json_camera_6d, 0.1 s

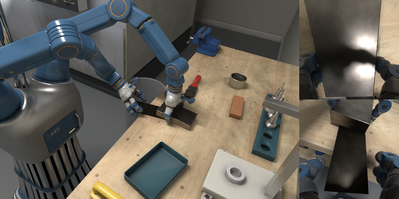R -45 21 1059, 70 69 20, -24 49 -84, 85, tips 0 -53 116, 15 54 118, -16 56 117. L 104 52 1017, 0 79 61, -49 53 -69, 84, tips 0 51 116, 15 -56 117, -16 -56 118. Camera 1613, 6 -77 -64
{"right": {"position": [-0.045, 0.021, 1.059], "rotation": [0.676, -0.537, -0.504, -0.239, 0.487, -0.840], "gripper": 0.085, "thumb": [0.000, -0.053, 0.116], "index": [0.015, 0.054, 0.118], "middle": [-0.016, 0.056, 0.117]}, "left": {"position": [0.104, 0.052, 1.017], "rotation": [0.874, 0.300, -0.383, -0.486, 0.532, -0.693], "gripper": 0.084, "thumb": [0.000, 0.051, 0.116], "index": [0.015, -0.056, 0.117], "middle": [-0.016, -0.056, 0.118]}}

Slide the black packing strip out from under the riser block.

{"right": {"position": [-0.045, 0.024, 1.063], "rotation": [0.677, -0.539, -0.501, -0.237, 0.485, -0.842], "gripper": 0.088, "thumb": [0.000, -0.055, 0.116], "index": [0.015, 0.053, 0.117], "middle": [-0.015, 0.055, 0.117]}, "left": {"position": [0.105, 0.052, 1.017], "rotation": [0.874, 0.301, -0.382, -0.486, 0.532, -0.693], "gripper": 0.069, "thumb": [0.000, 0.030, 0.113], "index": [0.016, -0.039, 0.117], "middle": [-0.015, -0.039, 0.118]}}
